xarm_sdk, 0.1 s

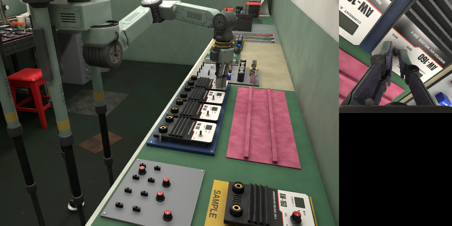R 645 185 852, 0 0 -100, -65 76 0, 10. Base. Camera 735 -927 1264, -24 86 -45, 96 26 0
arm.set_servo_cartesian([645.1, 184.7, 852.5, 180.0, -0.1, -139.5])
arm.set_gripper_position(70)
base.move(0.0, 0.0, 0.0)

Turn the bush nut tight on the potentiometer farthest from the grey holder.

arm.set_servo_cartesian([645.6, 182.7, 851.5, 180.0, -0.1, -154.5])
arm.set_gripper_position(52)
